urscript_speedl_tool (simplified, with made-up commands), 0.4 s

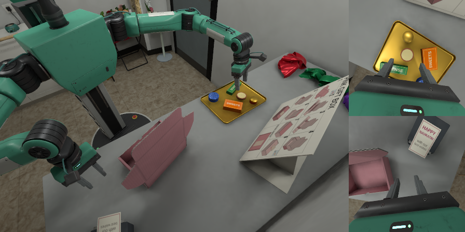R -299 514 186, 14 98 -11, -65 1 -76, 41. L 290 597 681, 16 98 -14, -64 0 -76, 73. Base. Camera 695, -7 77 63, 100 9 0

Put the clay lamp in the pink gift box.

right: speedl(in_tool([0.000, 0.000, 0.000, 0.00, 0.00, 0.00]), a=5)
right: rq_move(161)
left: speedl(in_tool([0.015, 0.000, 0.106, 0.00, -0.02, 0.00]), a=5)
left: rq_move(86)
set_base([0.000, 0.000, 0.000])
